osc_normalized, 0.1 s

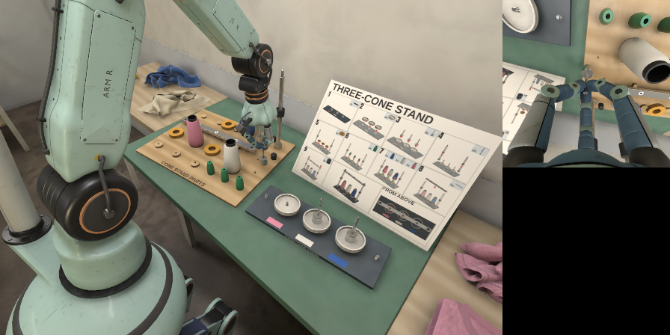R 409 -73 904, 8 -8 -99, 45 89 -4, 0, tips 0 -9 146, 7 4 146, -6 3 146. Base. Camera -157 -409 1397, 62 42 -66, 55 -84 -1

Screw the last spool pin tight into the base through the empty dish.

[-0.079, -0.113, 0.008, 0.004, 0.011, -0.034, 1.00, 0.000, 0.000, 0.000, 0.000, 0.000, 0.000, 0.000, 0.000, 0.000, 0.000, 0.000, 0.000]
